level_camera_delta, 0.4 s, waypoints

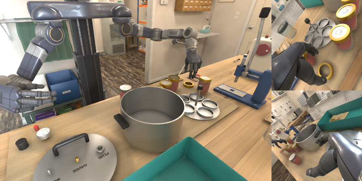R -299 245 415, 61 34 71, 76 0 -65, 81, tips 15 -1 124, 24 95 125, 6 94 125, -10 40 66, -21 39 59. L 323 350 811, -1 100 1, -8 -1 100, 74, tips 15 -3 125, 24 -91 126, 7 -91 125, -10 -40 66, -21 -39 59. Base. Camera 450, 0 50 86, 100 0 0

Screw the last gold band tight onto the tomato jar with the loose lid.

R500500500500500500499t501500500i500501500m500500500r500500500l500500500 L514538507500500499499t500500500i500500500m500500500r500500500l499500500 B500500500
